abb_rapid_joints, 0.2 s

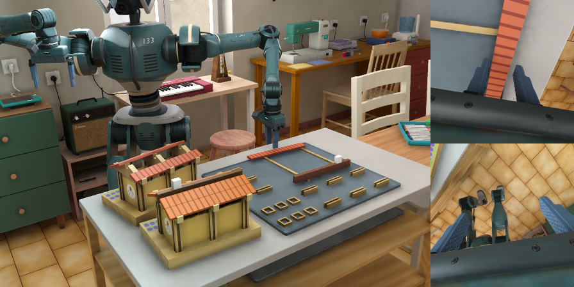R joints 129 57 -102 120 -62 98 -118, 350 -225 355, 0 0 -100, 0 -100 0, 110. L joints 79 115 -110 118 -101 61 -57, 201 514 58, 1 0 -100, -89 -46 -1, 37. Torso joints 405. Base. Camera 1804 352 718, -93 -3 -38, -2 100 -4
T_ROB_R: MoveAbsJ [128.8,57.0,-102.1,119.5,-61.7,97.9,-117.8], vmax, fine, tool0;
T_ROB_R: g_MoveTo 110.0;
T_ROB_L: MoveAbsJ [78.7,114.5,-110.3,118.0,-101.1,60.6,-57.0], vmax, fine, tool0;
T_ROB_L: g_MoveTo 36.7;
Set_torso [405.1];
Set_base [0.0,0.0,0.0];

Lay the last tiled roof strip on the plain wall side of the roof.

T_ROB_L: MoveAbsJ [78.6,114.4,-110.5,118.0,-101.3,60.4,-56.7], vmax, fine, tool0;
